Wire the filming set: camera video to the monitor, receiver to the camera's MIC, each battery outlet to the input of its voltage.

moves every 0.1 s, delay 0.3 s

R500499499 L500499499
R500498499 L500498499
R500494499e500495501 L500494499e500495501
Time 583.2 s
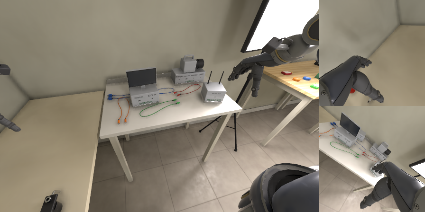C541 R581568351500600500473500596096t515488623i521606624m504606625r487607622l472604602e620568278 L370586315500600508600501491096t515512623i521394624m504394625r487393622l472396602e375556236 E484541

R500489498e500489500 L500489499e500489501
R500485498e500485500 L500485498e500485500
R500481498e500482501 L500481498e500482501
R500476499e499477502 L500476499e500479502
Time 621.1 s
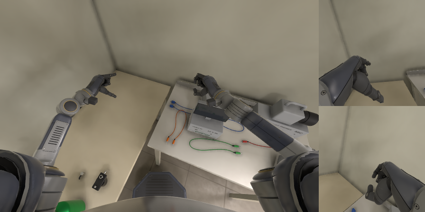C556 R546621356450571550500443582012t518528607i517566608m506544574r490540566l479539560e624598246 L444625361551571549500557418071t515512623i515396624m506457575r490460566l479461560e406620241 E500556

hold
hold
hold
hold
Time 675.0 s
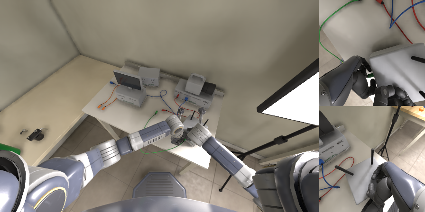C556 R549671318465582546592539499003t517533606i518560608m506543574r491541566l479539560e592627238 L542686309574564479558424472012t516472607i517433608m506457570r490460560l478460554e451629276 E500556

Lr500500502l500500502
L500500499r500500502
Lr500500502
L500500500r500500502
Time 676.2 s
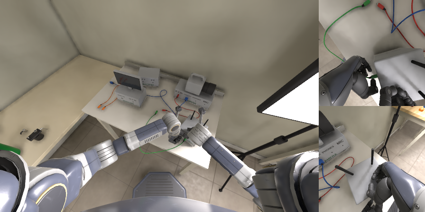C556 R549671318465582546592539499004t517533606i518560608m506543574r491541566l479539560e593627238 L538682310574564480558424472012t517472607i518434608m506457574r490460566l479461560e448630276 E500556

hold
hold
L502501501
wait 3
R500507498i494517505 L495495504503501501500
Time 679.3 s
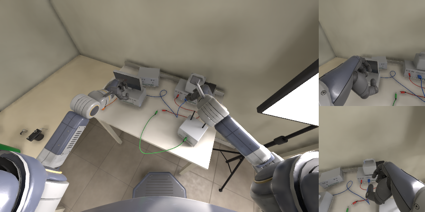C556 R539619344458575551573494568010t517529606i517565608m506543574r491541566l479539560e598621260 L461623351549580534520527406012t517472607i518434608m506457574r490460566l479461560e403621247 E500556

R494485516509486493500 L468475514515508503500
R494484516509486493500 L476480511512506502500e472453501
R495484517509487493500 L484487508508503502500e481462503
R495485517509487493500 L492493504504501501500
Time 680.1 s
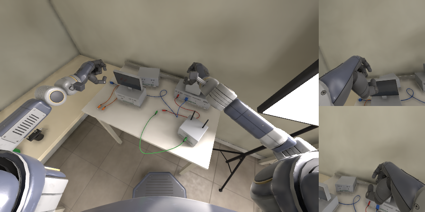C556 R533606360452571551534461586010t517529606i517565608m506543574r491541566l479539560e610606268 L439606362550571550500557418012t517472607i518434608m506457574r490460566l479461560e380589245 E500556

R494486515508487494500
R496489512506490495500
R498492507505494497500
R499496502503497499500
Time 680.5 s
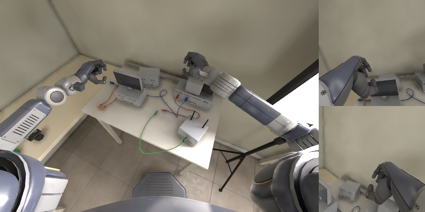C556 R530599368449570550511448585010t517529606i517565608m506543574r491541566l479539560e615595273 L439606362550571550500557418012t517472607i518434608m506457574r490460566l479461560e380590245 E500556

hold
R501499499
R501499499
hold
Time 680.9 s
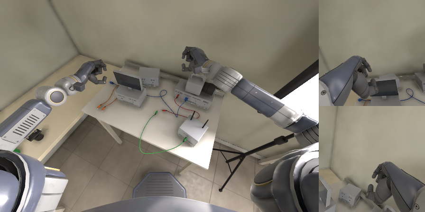C556 R529597371448570549501443582010t517529606i517565608m506543574r491541566l479539560e616588276 L439606362550571550500557418012t517472607i518434608m506457574r490460566l479461560e380590245 E500556

hold
L500499498
R501500498
hold
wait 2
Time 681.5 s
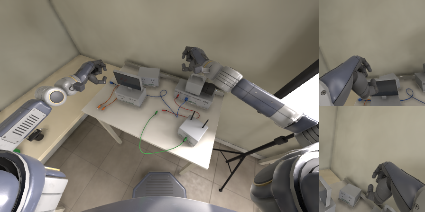C556 R529596371448570550502443582010t517529606i517565608m506543574r491541566l479539560e616588276 L439606362550571550500557418012t517472607i518434608m506457574r490460566l479461560e380590244 E500556

B501502500
B503510500
B507520500
B510531500
B512540500
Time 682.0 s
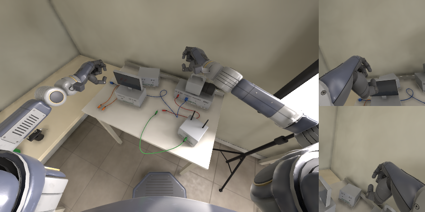C556 R529597371448569550502443582010t517529606i517565608m506543574r491541566l479539560e616588276 L439606362550571550500557418012t517472607i518434608m506457574r490460566l479461560e379590245 E500556

B514548500
B516553501
R500499498 B517557501
B517559500
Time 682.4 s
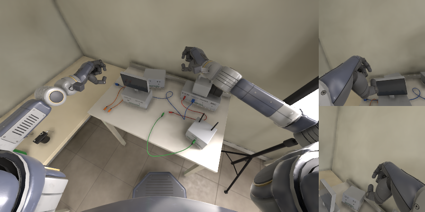C556 R528597372448569550502443582010t517529606i517565608m506543574r491541566l479539560e614588276 L438606362550571550500557418012t517472607i518434608m506457574r490460566l479461560e378590245 E500556

B518559500
B517556500
B516553501
B514548501
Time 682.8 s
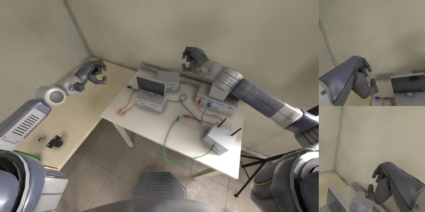C556 R529597371448570550502443582010t517529606i517565608m506543574r491541566l479539560e620588275 L439606362550571550500557418012t517472607i518434608m506457574r490460566l479461560e383590243 E500556

B512540500
B509531500
L505497497 B507522500
B504511500
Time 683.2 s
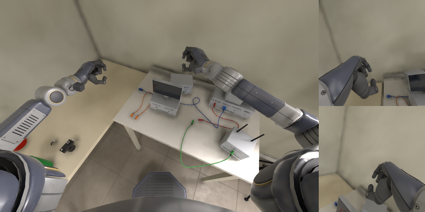C556 R529597371448570550502443582010t517529606i517565608m506543574r491541566l479539560e620588274 L440607361550571549500557418012t517472607i518434608m506457574r490460566l479461560e383590243 E500556

hold
hold
hold
hold
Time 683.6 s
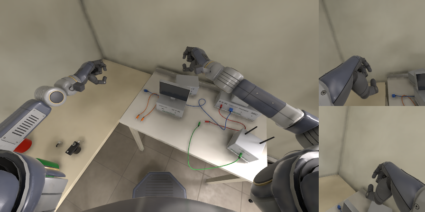C556 R530597371448570550502443582010t517529606i517565608m506543574r491541566l479539560e619588275 L440606361550571549500557418012t517472607i518434608m506457574r490460566l479461560e382590244 E500556

hold
hold
hold
hold
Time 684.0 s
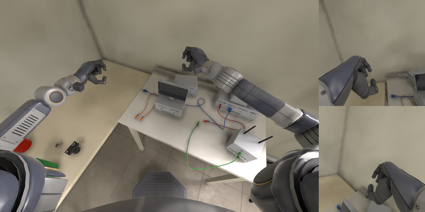C556 R529597371448569550502443582010t517529606i517565608m506543574r491541566l479539560e616588276 L439606361550571550500557418012t517472607i518434608m506457574r490460566l479461560e379590244 E500556

hold
hold
R502504497499503501500
R503510495499506502500
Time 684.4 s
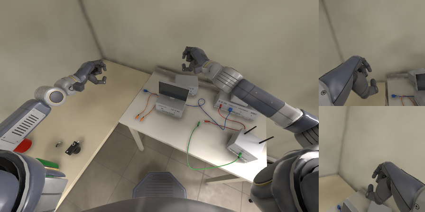C556 R529597371448570550502443582010t517529606i517565608m506543574r491541566l479539560e617588275 L439606361550571550500557418012t517472607i518434608m506457574r490460566l479461560e380590244 E500556

R506516493498511503500
R509521491497515504500
R511524489497516505500
R511524489497516505500e476539481
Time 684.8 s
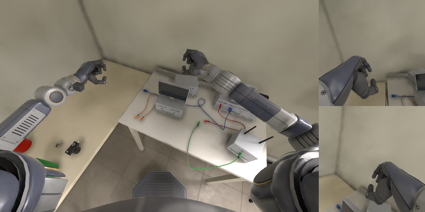C556 R530600370450569552509444583010t517529606i517565608m506543574r491541566l479539560e615593274 L439606361550571550500557418012t517472607i518434608m506457574r490460566l479461560e380590244 E500556

R510524490496517505500e475533483
R509525490496517505500e473531483
R509525490496516504500e472528483
R510525490496517504500e473524483
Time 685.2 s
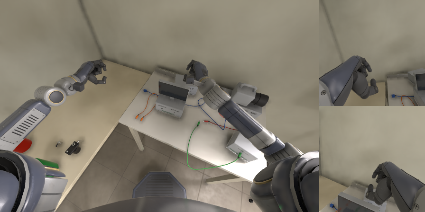C556 R535610367459568560533450580010t517529606i517565608m506543574r491541566l479539560e605612266 L439606361550571550500557418012t517472607i518434608m506457574r490460566l479461560e380590244 E500556

R510525490497517505500e473520484
R510525490497516505500e474518486
R511525490496517505500e475515488
R511525490496517505500e476512490
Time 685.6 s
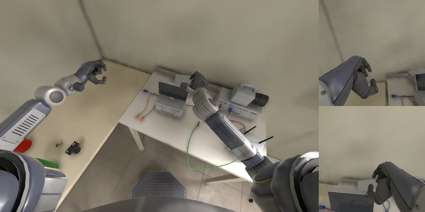C556 R540622363470570565556458571010t517529606i517565608m506543574r491541566l479539560e593625257 L439606362550571550500557418012t517472607i518434608m506457574r490460566l479461560e380590244 E500556

R510525490496516505500e478509492
R510525490496516505500e480508494
R510525491497517504500e482506497
R511526491497517504500e485504501
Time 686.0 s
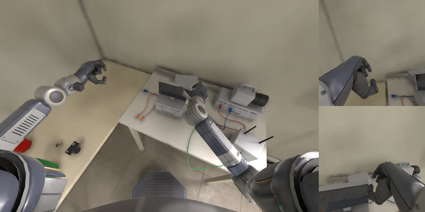C556 R545633359481571568576467556010t517529606i517565608m506543574r491541566l479539560e582632251 L439606362550571550500557418012t517472607i518434608m506457574r490460566l479461560e380590245 E500556

R511525491496517505500e490502504
R511525490496517505500e493501507
R510525490496516505500e496500510
R510526491496516505500e498499512
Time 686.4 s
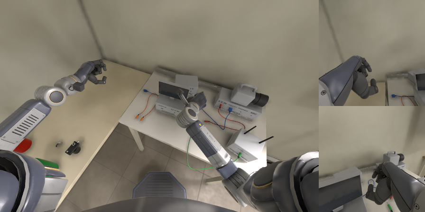C556 R549645355493574567590475536010t517529606i517565608m506543574r491541566l479539560e574635249 L439606362550571550500557418012t517472607i518434608m506457574r490460566l479461560e380590245 E500556

R511525492497517505500e499498514
R511525491496517505500e499497515
R511525491496516505500e499497514
R511525491496516505500
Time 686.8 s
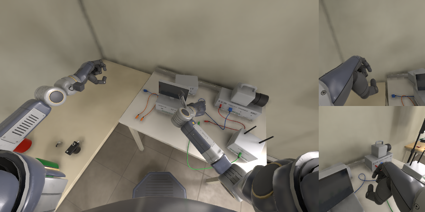C556 R554657351504577563598484513010t517529606i517565608m506543574r491541566l479539560e571635253 L439606362550571550500557418012t517472607i518434608m506457574r490460566l479461560e380590245 E500556

R511525491496517505500
R510525491496517505500
R511525492496516505500
R511525492497516505500
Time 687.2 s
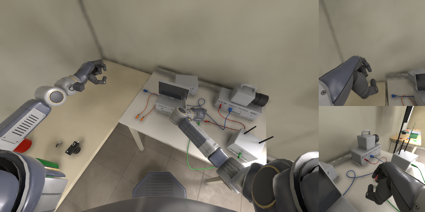C556 R558667348513581557599491491010t517529606i517565608m506543574r491541566l479539560e570634258 L439606362550571550500557418012t517472607i518434608m506457574r490460566l479461560e380590244 E500556

R510526492497515505500
R508527493497512505500
R505522496498507503500
R503516498499503501500
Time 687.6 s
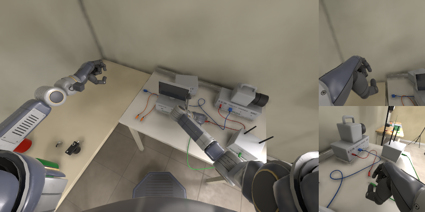C556 R563679344520585549594497466010t517529606i517565608m506543574r491541566l479539560e568633264 L439606362550571550500557418012t517472607i518434608m506457574r490460566l479461560e380590244 E500556

R502508498
hold
hold
R501500499
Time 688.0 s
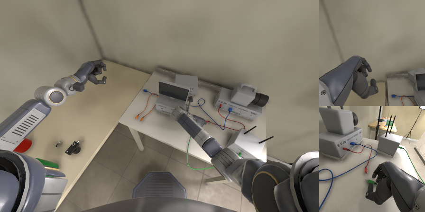C556 R565690342522587543589500454010t517529606i517565608m506543574r491541566l479539560e567632267 L439606361550571550500557418012t517472607i518434608m506457574r490460566l479461560e380590244 E500556

R501501499
R504506497
R507511495
R508515494
R508516494e503501497
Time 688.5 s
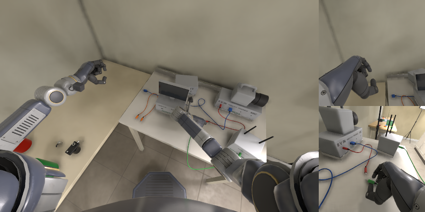C556 R566690342522587543589500455010t517529606i517565608m506543574r491541566l479539560e566632267 L439606362550571550500557418012t517472607i518434608m506457574r490460566l479461560e380590244 E500556

R507514495e503500500
R504512497
R502509498
R501506499
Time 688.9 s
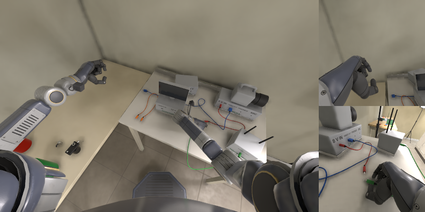C556 R568696340522587543589500455010t517529606i517565608m506543574r491541566l479539560e567633265 L439606362550571550500557418012t517472607i518434608m506457574r490460566l479461560e380590244 E500556

hold
hold
Rt500503500i501496500
Rt500504500
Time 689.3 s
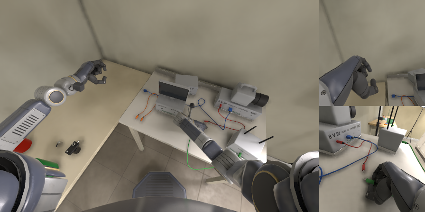C556 R569700340522587543589500455010t518529606i517565607m506543574r491541566l479539560e567632265 L439606362550571550500557418012t517472607i518434608m506457574r490460566l479461560e380590244 E500556

Ri500495500
R501501499i500496501
Rt499502501i500496501
Ri500496501
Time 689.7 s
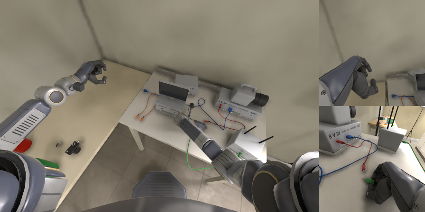C556 R569700340522587543589500455006t518531606i518562607m506543574r491541566l479539560e567632265 L439606362550571550500557418012t517472607i518434608m506457574r490460566l479461560e380590245 E500556

Rt500503500i501495500
Rt500502498i501496498l500500499
Rt501511494i502490493m500500497r499500497l501500497
Rt502518489i503484488
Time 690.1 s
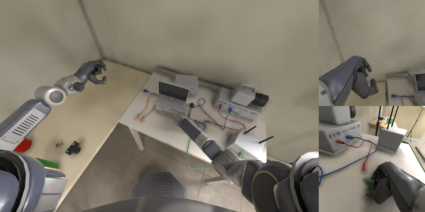C556 R569700340522587543589500455002t518534606i518558608m506543574r491541566l479539560e567632266 L439606362550571550500557418012t517472607i518434608m506457574r490460566l479461560e380590245 E500556

R501500499t502519489i503483489m500500497r500500497l501500497
R501496498t502520488i504482488m500500497r500500497l501500497
R501489498m500500497
R501479499t502516491i503484490m500500497r500500497l500500498
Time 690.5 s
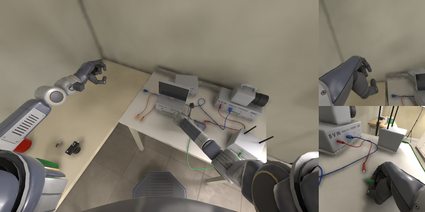C556 R569700340522587543589500455000t518535605i519556607m506543573r490541564l479539558e567632265 L439606362550571550500557418012t517472607i518434608m506457574r490460566l479461560e380590245 E500556

R501474499t501511494i502488493m500500497l500500498
R501483499t501508496i502491495m500500497r500501497l500500498
Rm500500497l500501498
R501499499m500500497r500501498
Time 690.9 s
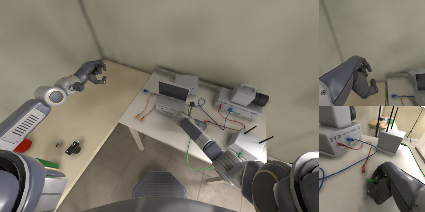C556 R569695340522587543589500455000t518536606i519556607m506543568r490540560l479539555e567633263 L439606361550571550500557418012t517472607i518434608m506457574r490460566l479461560e380590244 E500556

Rm500501498r500501498l500501499
Rl500501499
Rm500501499r499501499l500501499
hold
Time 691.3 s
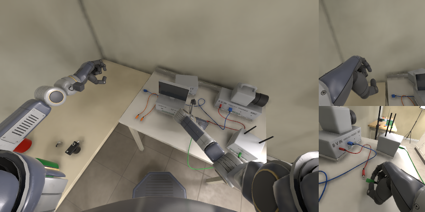C556 R569691340522587543589500455000t517535606i520556608m507543564r490541557l479540552e568633263 L439606362550571550500557418012t517472607i518434608m506457574r490460566l479461560e380590245 E500556

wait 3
R507493499500500502500
R516485499501500503500
R526475497501500504500
R534468496501501506500
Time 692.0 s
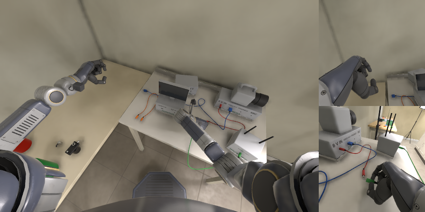C556 R569691340522587543589500455000t518535606i520556608m506545563r490542556l478541551e568633262 L439606362550571550500557418012t517472607i518434608m506457574r490460566l479461560e380590244 E500556

R538464496502501507500e506502484
R539463497502501507500t502509495r500501500l500501500
R539463497502501506500t502511494i501489494
R539463497502501506500t503513492i502487492
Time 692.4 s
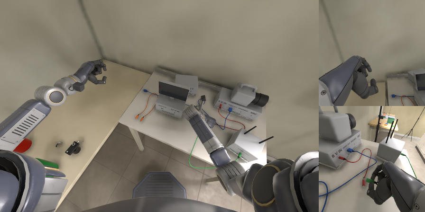C556 R580681339516588544589507454000t518535606i520556608m506545563r490542556l478541551e569635255 L439606361550571550500557418012t517472607i518434608m506457574r490460566l479461560e380590244 E500556

R538463497502501506500t503515491i503486491
R538463497502500506500t502511494i502490494m500501499r500501499
R539463496502500507500t501509496i502492496
R539464496502501507500e527488512
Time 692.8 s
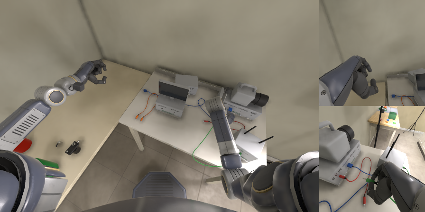C556 R596664338507588547587517453000t518535606i519556608m506545563r490543556l478542551e572635251 L439606362550571550500557418012t517472607i518434608m506457574r490460566l479461560e380590245 E500556

R541471497501501507500
R542482497501501507500
R540502496502501507500
R536522496502501506500
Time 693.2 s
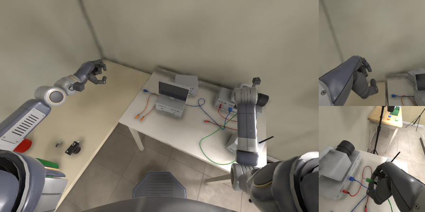C556 R613648337499587549584528453001t519535606i520556608m506546562r490544555l478542551e581631255 L439606362550571550500557418012t517472607i518434608m506457574r490460566l479461560e380590245 E500556

R530537497502501505500t501510495i501490494m500500501
R525544497502501504500t501512493i501488492r500499500e500502493
R522548497501501504500t502514492i501486491e500501494
R520549497501500503500t502516490i501484489e500500497
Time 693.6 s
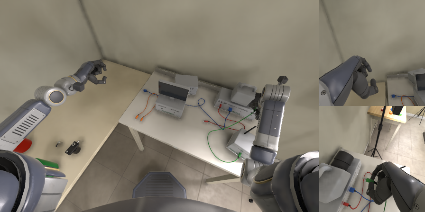C556 R630648336490585551580538453001t519535606i520556608m506546562r490544555l478542551e587628256 L439606362550571550500557418012t517472607i518434608m506457574r490460566l479461560e380590244 E500556

R518549498501500503500t502518489i502483488
R516548499501501503500t503520488i504482487
R514539503i504482487
R513528508
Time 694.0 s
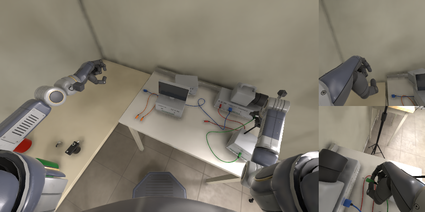C556 R639666336485584553577543453000t519535606i520556608m506546563r490543556l478542551e587628254 L439606362550571550500557418012t517472607i518434608m506457574r490460566l479461560e380590245 E500556

R509515510500500500500
R505504509
R502499504t502518489i504483488
Rt501513493i503487492m500500499r500501499l500500499
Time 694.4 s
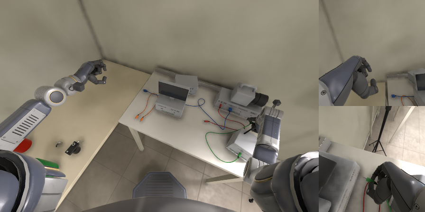C556 R646685336482582554575547453000t519536606i519556608m506546563r490543556l478542551e590626258 L439606362550571550500557418012t517472607i518434608m506457574r490460566l479461560e379590245 E500556

R500499499t501509496i502491495
Rt501508496
Rl501500500
Rr500500501
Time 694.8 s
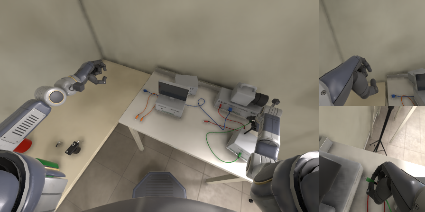C556 R649687340482582554575547453000t519536606i519556608m506546562r490543555l478542551e592624260 L439606361550571550500557418012t517472607i518434608m506457574r490460566l479461560e379590244 E500556

hold
hold
R499499499
hold
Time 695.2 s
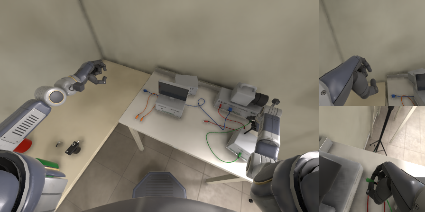C556 R649688340482583554575547453000t519535606i519556608m506546562r490543556l478542550e592624261 L439606362550571550500557418012t517472607i518434608m506457574r490460566l479461560e379590244 E500556

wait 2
R501499501498495502500
R503499503495490504500
R504499504
R503499504499498501500
R502499504
